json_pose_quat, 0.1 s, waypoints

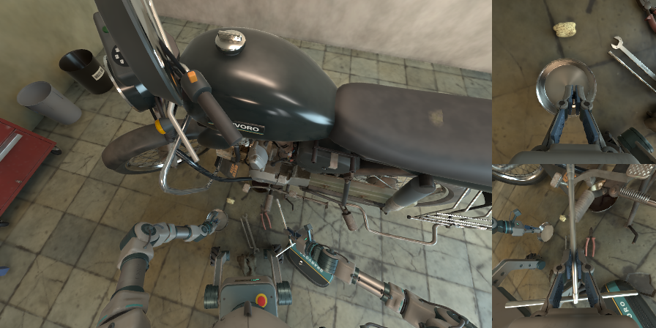R 360 -210 347, 49 49 -72, 33 -87 -37, 8. L 430 182 112, 29 -27 -92, -60 -80 4, 4. Base. Camera 389 -3 1231, 36 -1 -93, -4 -100 0
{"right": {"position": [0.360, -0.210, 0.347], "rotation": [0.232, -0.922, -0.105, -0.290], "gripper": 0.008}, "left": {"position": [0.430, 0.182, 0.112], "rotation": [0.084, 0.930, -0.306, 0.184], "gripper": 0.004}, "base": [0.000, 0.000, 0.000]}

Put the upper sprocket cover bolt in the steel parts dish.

{"right": {"position": [0.360, -0.210, 0.346], "rotation": [0.232, -0.923, -0.104, -0.291], "gripper": 0.000}, "left": {"position": [0.429, 0.185, 0.106], "rotation": [0.074, 0.931, -0.309, 0.180], "gripper": 0.000}, "base": [-0.001, 0.000, 0.000]}
